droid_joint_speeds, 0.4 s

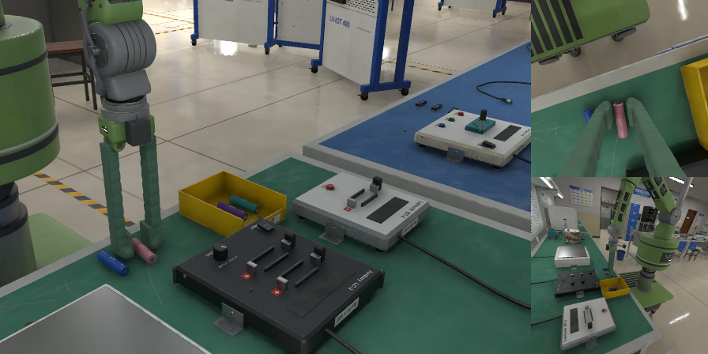R joints 88 51 117 0 12 13, 86 -468 21, 0 0 -100, 98 -19 0, 25. Torso joints 94. Camera -384 -1121 519, 70 57 -44, 64 -77 3

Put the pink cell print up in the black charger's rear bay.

[0.00, 0.01, -0.01, 0.00, 0.00, 0.00, 0.90, 0.000]
